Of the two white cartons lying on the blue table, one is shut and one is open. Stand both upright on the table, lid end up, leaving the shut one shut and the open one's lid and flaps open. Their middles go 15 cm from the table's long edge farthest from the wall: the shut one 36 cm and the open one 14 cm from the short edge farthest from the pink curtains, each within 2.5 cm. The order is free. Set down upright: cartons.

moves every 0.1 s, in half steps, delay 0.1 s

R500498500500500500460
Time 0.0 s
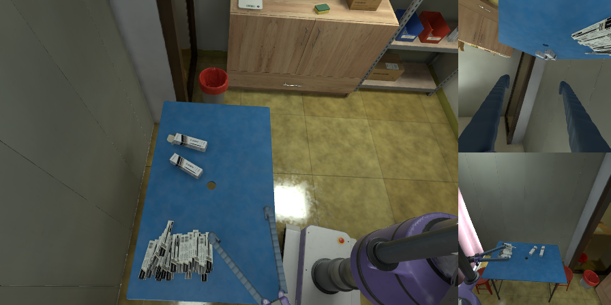C562 R522733301461508592410516460190e552617198

R500482494500502502460
R500458484498506506460
R500432474498510508460
R500410464496512510460
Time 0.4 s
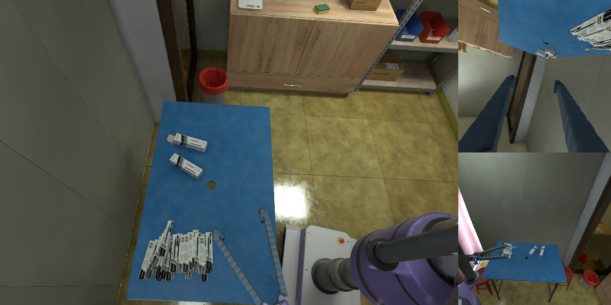C562 R522727298463507593408513463144e554613197

R503398458494514514460
R505394456494516514466
R503396456494516514500
R505398456494514514500
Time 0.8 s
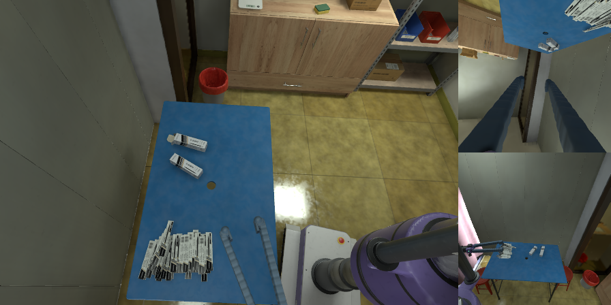C562 R522705288472510596404503472082e562590196

R505396456492514516500
R507396458490514516500
R507396458490514514500
R507396458490514514500
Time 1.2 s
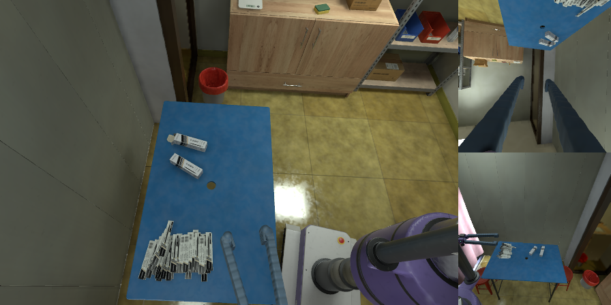C562 R523682278481516597402490482082e573568199

R507396458488514514500
R509396460486514514500
R509396460486512514500
R509396460486512512500
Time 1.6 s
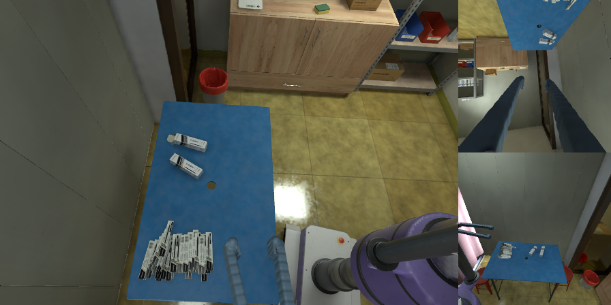C562 R525659269489526596402479494082e586548206

R509396462484512512500
R510396464482510512500
R512396464480510512500
R512394464480510512500
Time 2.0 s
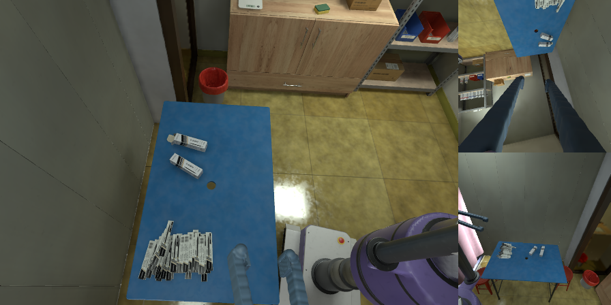C562 R527637260493540591405470506082e600532215

R510396466478508512500
R512396468476506512500
R516394472474506512500
R518394476474506510500
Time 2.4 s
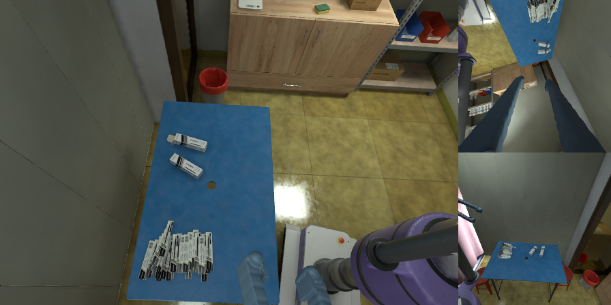C562 R529614252494557582408464518082e614519225

R520394484472506510500
R522392492468504510500
R526394504466504510500
R528402518466504508500
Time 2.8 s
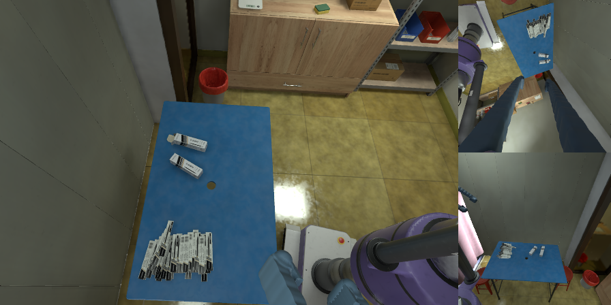C562 R534590248491575566412463530082e629509239

R528414532464504506500
R529424546464506506500
R527440558468506506500
R523458560472506506500
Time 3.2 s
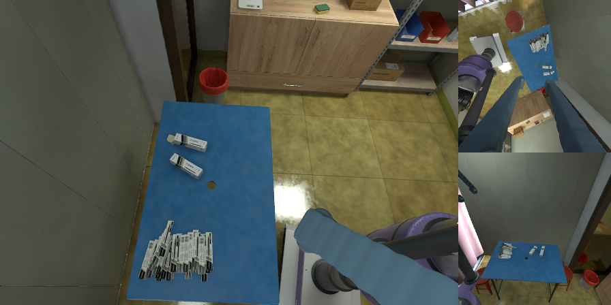C562 R540572257489590542415469543082e645502255

R519468556474506504500
R519476556478506504500
R517486558482506504500
R519492556484506504500
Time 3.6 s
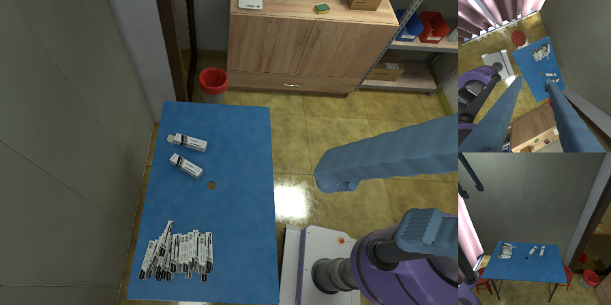C562 R545566269487597523418477552082e657499266

R517494554484508506500
R515498554486508506500
R517502556486508504500
R513504554486508504500
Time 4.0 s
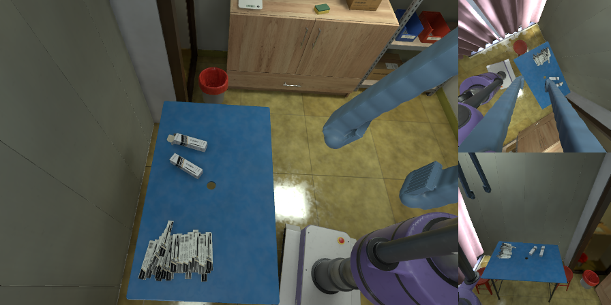C562 R549565282484598509421482559082e665498270

R513506554486508504500
R515508554488508506500
R515512556488508506500
R515512556488510506500
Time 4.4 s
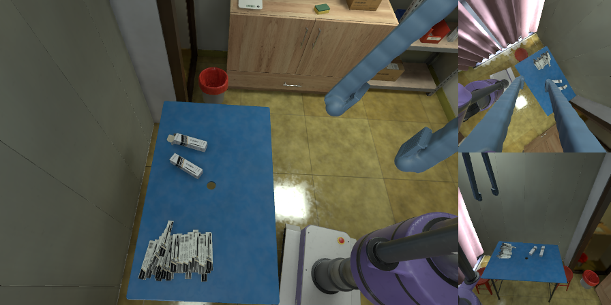C562 R552567294481598497426487566082e670498271

R511514556488510506500
R513516556490510508500
R513520558490510508500
R513520558488512508500
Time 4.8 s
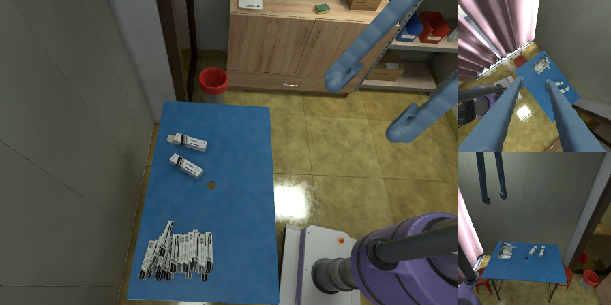C562 R555571307474596487431491572082e673498270

R509524560488514508500
R509526562488514508500
R509526560488514510500
R505532562488516512500
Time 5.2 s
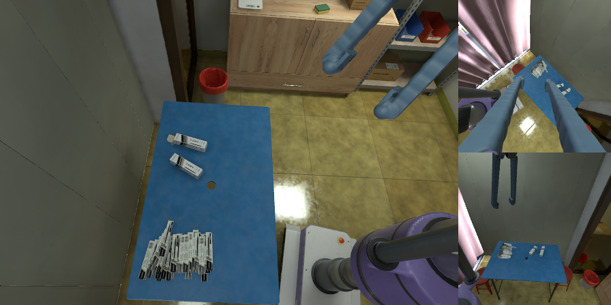C562 R557577321465591478439496579082e672498271

R505540566486518510500
R503548568484520510500
R497560574480522512500
R493568574478524512500
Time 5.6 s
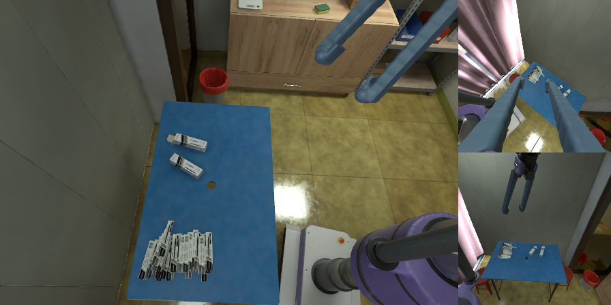C562 R558587336453583471450502587082e669498276

R485576572478526510500
R477582564478526506500
R471586556480524502500
R463588552482524500500
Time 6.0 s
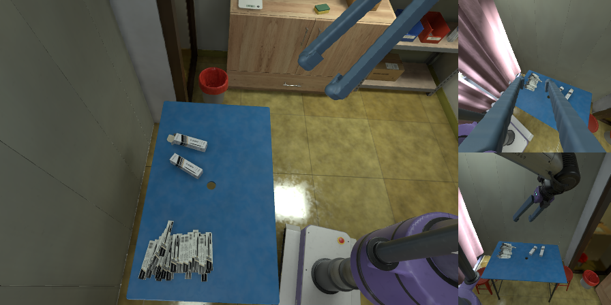C562 R555604351441573465466517593082e663500292

R457590545482522496500
R453588539484520494500
R450590535486518492500
R446588529488516490500
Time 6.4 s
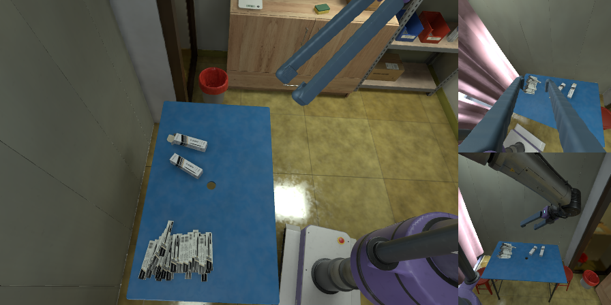C562 R545625362437569463481532593082e655505310

R444588525490516488500
R440590521492514486500
R440588517494512486500
R440588515496512486500
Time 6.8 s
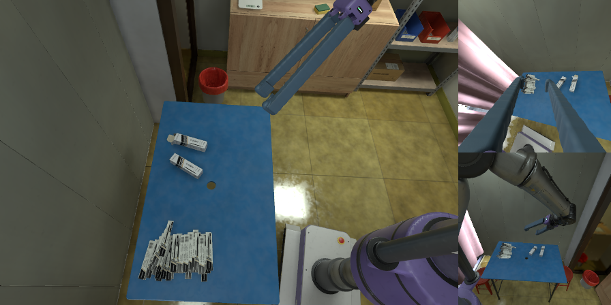C562 R533645367441571462493542590082e643513326

R438590513496510484500
R438588511498510484500
R436588511498510484500
R438586509500508482500
